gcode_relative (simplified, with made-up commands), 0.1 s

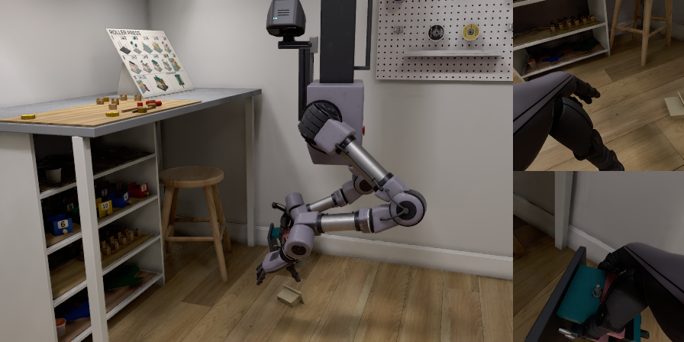R 248 -441 165, 31 0 -95, -1 -100 -1, 65, tips 13 0 125, 24 87 125, 5 74 125, -13 76 121, -39 99 105. L 158 202 265, -11 -40 -91, -98 21 3, 96, tips 15 12 123, 26 -105 124, 5 -106 125, -16 -106 122, -40 -102 103. Base. Camera -62 1690 998, 19 -95 -24, -98 -19 -1

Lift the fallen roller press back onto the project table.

T1 G91 G1 X1.2 Y1.1 Z0.9 A0.0 B0.0 C0.0 S50.4
